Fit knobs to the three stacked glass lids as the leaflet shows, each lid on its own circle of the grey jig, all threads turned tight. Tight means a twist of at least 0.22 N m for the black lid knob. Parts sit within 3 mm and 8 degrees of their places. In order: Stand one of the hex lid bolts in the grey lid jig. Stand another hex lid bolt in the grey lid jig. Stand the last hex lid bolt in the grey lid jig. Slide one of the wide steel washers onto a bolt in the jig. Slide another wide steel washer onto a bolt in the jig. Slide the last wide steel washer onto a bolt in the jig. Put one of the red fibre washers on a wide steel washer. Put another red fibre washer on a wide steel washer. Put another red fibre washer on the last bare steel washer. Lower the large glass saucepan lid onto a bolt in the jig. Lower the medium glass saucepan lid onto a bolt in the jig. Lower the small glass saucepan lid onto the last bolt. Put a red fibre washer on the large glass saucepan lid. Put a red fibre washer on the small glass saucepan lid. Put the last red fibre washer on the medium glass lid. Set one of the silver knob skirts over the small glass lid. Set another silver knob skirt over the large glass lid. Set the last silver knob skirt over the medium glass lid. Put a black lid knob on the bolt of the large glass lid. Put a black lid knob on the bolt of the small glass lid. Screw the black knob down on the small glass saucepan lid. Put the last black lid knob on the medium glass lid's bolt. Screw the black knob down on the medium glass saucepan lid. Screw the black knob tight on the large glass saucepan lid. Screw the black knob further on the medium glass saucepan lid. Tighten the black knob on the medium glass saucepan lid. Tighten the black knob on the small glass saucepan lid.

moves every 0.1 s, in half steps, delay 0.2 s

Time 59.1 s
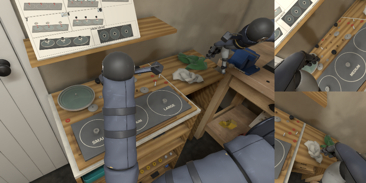C543 R592603406500600500476500597096t515488623i521606624m504606625r487607622l472604602e677565397 L490606353500600500523500403096t515512623i521394624m504394625r487393622l472396602e501613274

hold
Lm500502500
Li498500500m500519499r500511501l500502501
Li496500500m500544485r500542494l502524507
Li495500500m501554462r502563467l506554496
Lm502540457r503550448l507560468
Li498500500m502517470l505537455
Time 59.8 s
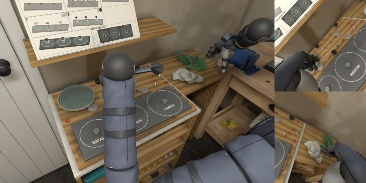C543 R592603406500600500476500597096t515488623i521606624m504606625r487607622l472604602e677565397 L490606353500600500523500403080t515512623i517394624m504440608r488439613l474425609e501613274

Lm501504488l501510465
Lm500501494l500500486
Lm500500495r500499495l500499494
Rm500498500
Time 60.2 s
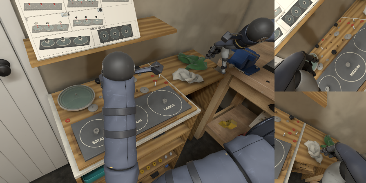C543 R592603406500600500476500597096t515488623i521606624m504606625r487607622l472604602e677565397 L490606353500600500523500403072t515512623i515395624m506456579r490461571l478462564e501613274

Ri498500500m500481499r500489501l500498501 Lr500500498
Ri496500500m500456485r500458494l502476507 Lr500500499
Ri495500500m502445462r502437467l506446496
Rm502460457r503450448l507440468
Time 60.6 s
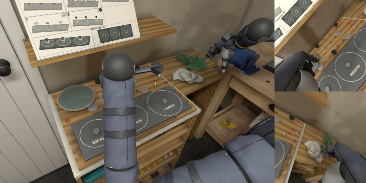C543 R592603406500600500476500597091t515488623i519605624m504583622r487589622l472597606e677565397 L490606353500600500523500403072t515512623i515394624m506456574r490460567l479461560e501613274

Ri498500500m502484470l505463455
Rm501496488l501490465
Rm500499494l500500486
Rm500500495r500501495l500501494
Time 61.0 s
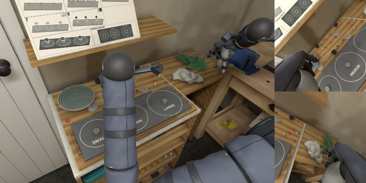C543 R592603406500600500476500597071t515488623i516605624m506544580r490539572l479538570e677565397 L490606353500600500523500403072t515512623i515394624m506456574r490460566l479461560e501613274

hold
R499502497497500501500
R497504492494500504500e504496500
R493506486490502507500e504494500
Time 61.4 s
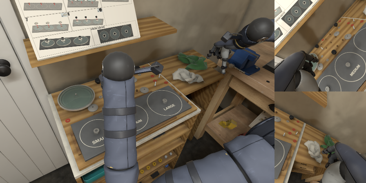C543 R592603406500600499476501597072t515488623i515606624m506544574r490540566l479539560e677565397 L490606353500600500523500403072t515512623i515394624m506456574r490460566l479461560e501613274

R491508481486502511500e509492500
R488510473481502513500e509492500
R488512468476506515500e507492499
R487512461473508516500e512488499
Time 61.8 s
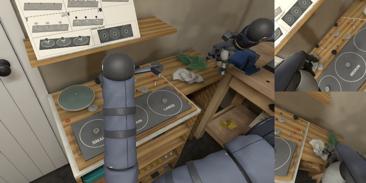C543 R590604402494599491477507597072t515488623i515606624m506544574r490540566l479539560e678564397 L490606353500600500523500403072t515512623i515394624m506456574r490460566l479461560e501613274

R485510456468510518500e516484498
R483506451460514521500e514482498
R482502446454518524500e519482497
R482498442450522524500e517482497
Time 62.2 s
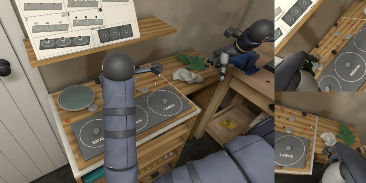C543 R585607391477592467482529594072t515488623i515606624m506544574r490540566l479539560e681560397 L490606353500600500523500403072t515512623i515394624m506456574r490460566l479461560e501613274

R482488442446526524500e521482496
R480480441439532523500e524480495
R481470445433540523500e525478494
R477462453427546522500e525478494
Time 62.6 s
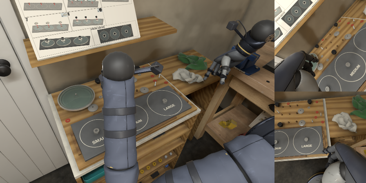C543 R580604377453567442491561578072t515488623i515606624m506544574r490540566l479539560e685556396 L490606353500600500523500403072t515512623i515394624m506456574r490460566l479461560e501613274

R475452463423552520500e525478494
R475446473418558518500e526476492
R474442484411562513500e519478491
R471442496403568507500e515480491
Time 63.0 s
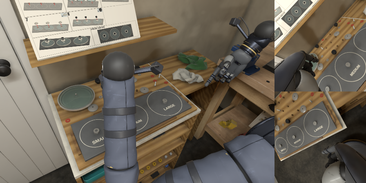C543 R574592369423523441502594534072t515488623i515606624m506544574r490540566l479539560e690551394 L490606353500600500523500403072t515512623i515394624m506456574r490460566l479461560e501613274

R472446505397570500500e508480492
R474456510395570495500e503480493
R477466516392570491500e501480494
R481474522389568490500e498486495
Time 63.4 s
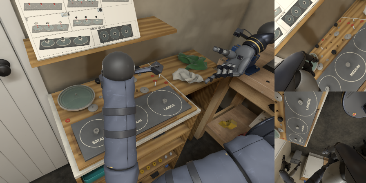C543 R567580371402492485499592461072t515488623i515606624m506544574r490540566l479539560e692546392 L490606353500600500523500403072t515512623i515394624m506456574r490460566l479461560e501613274

R486474531385570493500
R492470542382574500500
R503458558384576510500
R518446572391576519500
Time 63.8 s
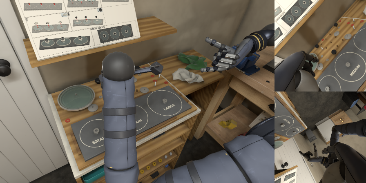C543 R564574380408508540465533412072t515488623i515606624m506544574r490540566l479539560e692542391 L490606353500600500523500403072t515512623i515394624m506456574r490460566l479461560e501613274

R537442580403572527500
R553448583413570529500e547532503
R569464581421568526500e548536501
R581480573425566521500e547534499
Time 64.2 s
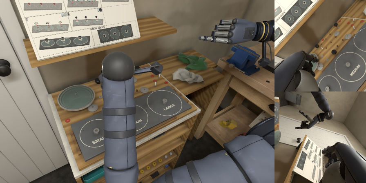C543 R572564397435536567424465445072t515488623i515606624m506544574r490540566l479539560e700545391 L490606353500600500523500403072t515512623i515394624m506456574r490460566l479461560e501613274

R588496563430564519500e543532497
R594510550434562516500e542528495
R598520539435558513500e541526492
R600528525439556508500e539524491
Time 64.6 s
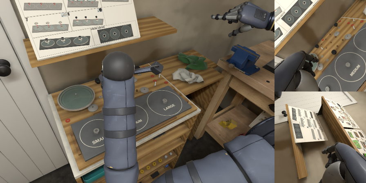C543 R591564411460565565421440511072t515488623i515606624m506544574r490540566l479539560e710552390 L490606353500600500523500403072t515512623i515394624m506456574r490460566l479461560e501613274

R599532513445552506500e535524489
R596536501448548503500e534518487
R593536493452546499500e532516488
R590534485458542497500e527516488
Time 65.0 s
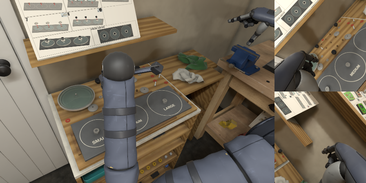C543 R613572414476587544439452563072t515488623i515606624m506544574r490540566l479539560e719557387 L490606353500600500523500403072t515512623i515394624m506456574r490460566l479461560e501613274

R583530480463538494500e525514489
R579528476466536493500e522514490
R573524473471532491500e520510489
R566520475475528491500e518506488
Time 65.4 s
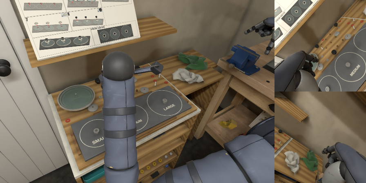C543 R632579408488597522461475589072t515488623i515606624m506544574r490540566l479539560e725561384 L490606353500600500523500403072t515512623i515394624m506456574r490460566l479461560e501613274

R557516475477524492500e515508491
R549514478482520492500e512506492
R541510481486516492500e511506494
R531506483488512492500e506502496
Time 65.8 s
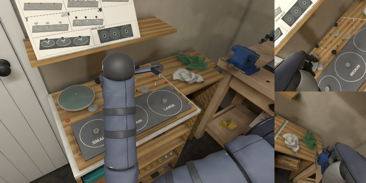C543 R645583402496600507478492597072t515488623i515606624m506544574r490540566l479539560e729563382 L490606353500600500523500403072t515512623i515394624m506456574r490460566l479461560e501613274

R523504488491508496500e506504496
R516502494495506498500e503502497
R509502495
hold
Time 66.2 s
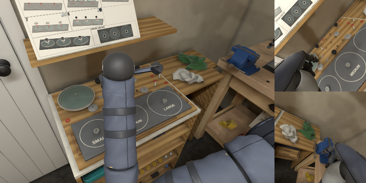C543 R651584399499600500485500599072t515488623i515606624m506544574r490540566l479539560e731564381 L490606353500600500523500403072t515512623i515394624m506456574r490460566l479461560e501613274

R500500500
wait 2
Rt500507502i500493502 L523492508t500493502i500507502
R500500500t500512501i500489501e502492496 L550484516500498500500t500488501i500511501
Ri500488501e502492496 L578476526t500489501i500512501
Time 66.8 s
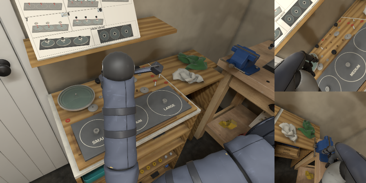C543 R651585399500600500485500599072t515488623i515605624m506544574r490540566l479539560e731564381 L490606353500600500524500403072t515512623i515395624m506456574r490460566l479461560e501612274

Rt500510499i500488495 L596470534500496500500t500490499i500512495
Rt500509494i500488487 L602468537t500491494i500512487
Rt500512487i500488483 L600470536500496500500t500489487i501512483
Rt501511484i501490488 L584474529t501489484i501510488
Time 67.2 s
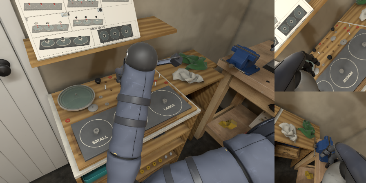C543 R651585399500600500485500599048t515503624i515587623m506544574r490540566l479539560e731563380 L508600359500600500525500403048t515497624i515413623m506456574r490460566l479461560e495601278

Rt501510488i502490495 L553482515501496498500t501490488i501510495e484364473
Rt501512494i501490499 L537488510t501488494i501510499e503348460
Rt501510498i501495500 L536490512t501490498i501505500e513354475
Rt501509499i500495500 L541488516t501492499i501505500e516388503
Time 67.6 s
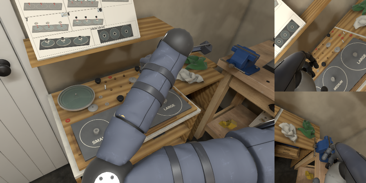C543 R651585399500600500485500599026t516517608i517573608m506544574r490540566l479539560e731563380 L522596364499600499528500404026t517483608i517427608m506456574r490460566l479461560e492569273

Rt500501499i501496498m500500499r500500499l500500499 L538486517t499502499i500502499e513426515
Rt499497500i500498500m500500501r500501500l501500500 L542488519501498498500t499504500i500502500e514434524
Rt500501500m500500501r500501500 L567478526503496499500t500499500
L598470535
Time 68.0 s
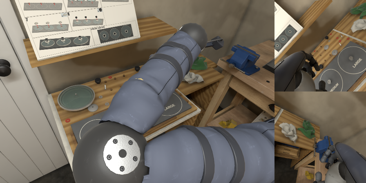C543 R651585399500600500485500599014t517526606i518566607m506544574r490540566l478539559e731563380 L531594367499600499528499404016t517476606i518433607m506457574r490460566l479461560e495548275

R504500502500500500500t501506498i501493497m500500498r500500498l500500499 L614466538500498500500t501495500
Rt500501500i500499500m500500499r500499500l499500500 L608470537501496498500t501496498i501505498m500500499r500500499l500500499
Rm500500501 L584476529t501491497i502510496m500500497r500500497l501500497
Rt500499501m500500501r500500501l500500501 L555482520501498498500t500499500i500501500m500500501r500499500l501500500e532468545
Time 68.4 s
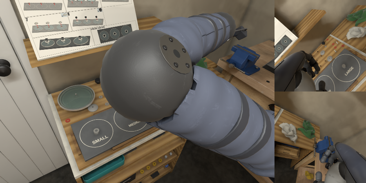C543 R651585399500600500485500599010t517529606i518563606m506544573r490541565l479539559e731563380 L551588374499600500531500405013t517473607i518434608m506457574r490460566l479461560e510520291

R495498496 L525490509i499496502r500500501l500500501
L505498502m500500502
Lt500502501
hold
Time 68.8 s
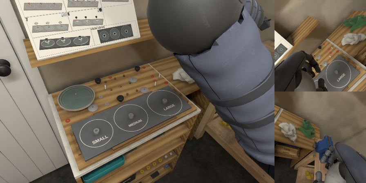C543 R651585399500600500485500599012t517528606i517566608m506544574r490540566l479539560e731563380 L561585377499600500532500405010t517471606i518436608m506457574r490460566l479461559e514516297

hold
B500500503
B500500509
B500500517
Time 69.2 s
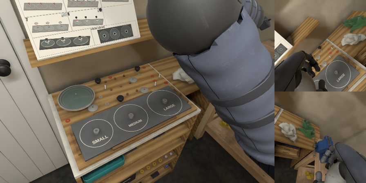C543 R651585399500600500485500599012t517528606i517566608m506544574r490540566l479539560e731563381 L561585377500600500532500405011t517472607i518434608m506457574r490460566l478461559e514516297

B500500523
R498500499 B500500530
B500500536
R497500501 B500500542
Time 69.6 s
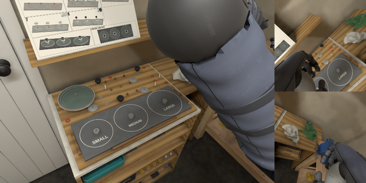C543 R645585400500600500480500598012t517528606i517566608m506544574r490540566l479539560e725563387 L556585373500600500537500407011t517472607i518434608m506457574r490460566l478461559e514516289

L499500497 B500500547
B500500553
B500500558
B500500563
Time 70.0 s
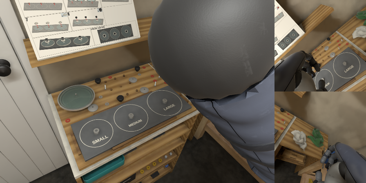C543 R630585401500600500467500594012t517528606i517566608m506544574r490540566l479539560e709563399 L545585363500600500549500413011t517472607i518434608m506457574r490460566l478461559e514516273

B500500567
L498498499 B500500571
B500500575
R499498497 B500500578
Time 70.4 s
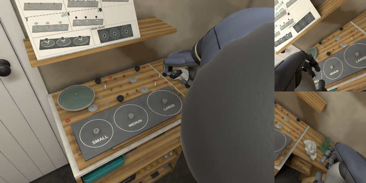C543 R607585399500600500450500586012t517528606i517566608m506544574r490540566l479539560e686563412 L532585345500600500565500424011t517472607i518434608m506457574r490460566l478461559e519516250

L501500498 B500500581
B500500583
R500500500 B500500584
B500500585
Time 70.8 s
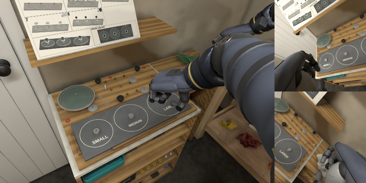C543 R581585390500600500431500572012t517528606i517566608m506544574r490540566l479539560e653563421 L521585320500600500581500441011t517472607i518434608m506457574r490460566l478461559e530516224

B500500586
B500500587
B500500586
B500500585
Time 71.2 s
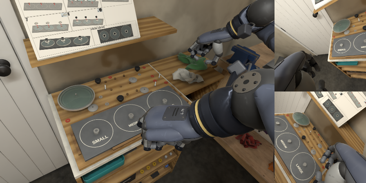C543 R556585374500600500415500553012t517528606i517566608m506544574r490540566l479539560e618563422 L515585291500600500593500463011t517472607i518434608m506457574r490460566l478461559e549516200

B500500584
B500500582
B500500579
B500500576
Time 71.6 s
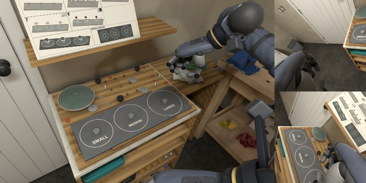C543 R537585352500600500404500529012t517528606i517566608m506544574r490540566l479539560e584563415 L518585261500600500599500488011t517472607i518434608m506457574r490460566l478461559e573516182

B500500572
R502500501 B500500568
B500500564
B500500559
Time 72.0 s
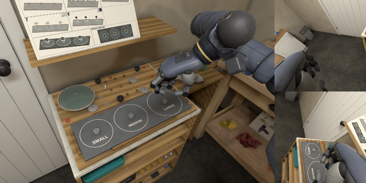C543 R524585329500600500400500508012t517528606i517566608m506544574r490540566l479539560e557563402 L526585237500600500600500510011t517472607i518434608m506457574r490460566l478461559e596516172

B500500554
L499500502 B500500548
B500500543
B500500537
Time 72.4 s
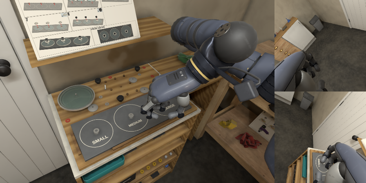C543 R519585312500600500400500492012t517528606i517566608m506544574r490540566l479539560e543563391 L534585221500600500597500525011t517472607i518434608m506457574r490460566l478461559e611516169

R501500503 B500500531
B500500524
B500500517
R499500502 L498500504 B500500511
